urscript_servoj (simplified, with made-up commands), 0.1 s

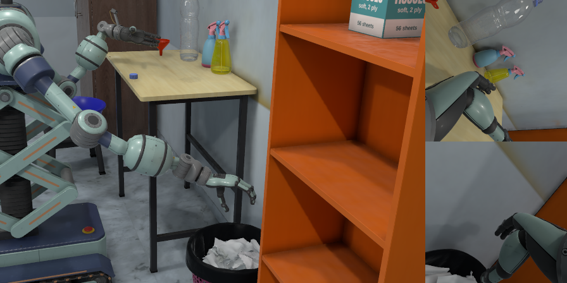R joints 38 38 -42 43 -20 -19 83, 699 -541 479, 42 -21 -88, 80 -37 47, 78, tips 15 0 124, 21 93 126, 4 93 125, -13 94 122. L joints 28 15 16 115 70 -78 80, 565 207 909, 18 -98 13, -93 -12 35, 96, tips 15 12 123, 21 -106 124, 4 -106 125, -13 -107 122. Torso joints 159. Camera 82 -1925 1265, 33 88 -35, 94 -34 3
right: servoj([0.6673, 0.6587, -0.7327, 0.7508, -0.3485, -0.3269, 1.4561])
right: rq_move(47)
right: set_thumb([0.015, 0.000, 0.124])
right: set_index([0.021, 0.093, 0.126])
right: set_middle([0.004, 0.093, 0.125])
right: set_ring([-0.013, 0.094, 0.122])
left: servoj([0.4803, 0.2653, 0.2861, 2.0020, 1.2261, -1.3540, 1.4029])
left: rq_move(0)
left: set_thumb([0.015, 0.012, 0.123])
left: set_index([0.021, -0.106, 0.124])
left: set_middle([0.004, -0.106, 0.125])
left: set_ring([-0.013, -0.107, 0.122])
set_torso([0.159])

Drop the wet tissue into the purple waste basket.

right: servoj([0.7041, 0.7363, -0.8213, 0.8672, -0.1371, -0.4178, 1.3426])
right: rq_move(46)
right: set_index([0.021, 0.094, 0.126])
right: set_middle([0.004, 0.094, 0.125])
